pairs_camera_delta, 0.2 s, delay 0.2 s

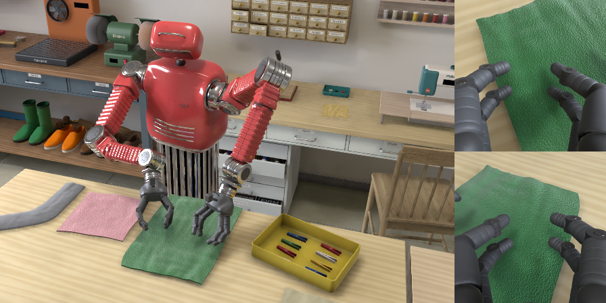R -237 240 1640, 12 89 -44, -99 6 -14, 50, tips 18 -33 147, 18 33 147, -18 33 147, -18 -33 146. L -71 272 1593, -43 90 -2, -74 -34 58, 51, tips 18 33 147, 18 -33 147, -18 -33 147, -18 33 147. Camera 1074, 2 -87 -49

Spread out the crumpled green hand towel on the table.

R: position x=+6 y=+3 z=+18 rotation rx=+0.5 ry=-0.1 rz=+0.0 grip=-1 thumb thumb_x=+0 thumb_y=+0 thumb_z=+0 index index_x=+0 index_y=+0 index_z=+0 middle middle_x=+0 middle_y=+0 middle_z=+0 ring ring_x=+0 ring_y=+0 ring_z=+0 | L: position x=+6 y=+2 z=+19 rotation rx=+0.2 ry=-0.3 rz=-0.8 grip=-1 thumb thumb_x=+0 thumb_y=+0 thumb_z=+0 index index_x=+0 index_y=-1 index_z=+0 middle middle_x=+0 middle_y=+0 middle_z=+0 ring ring_x=+0 ring_y=+0 ring_z=+0
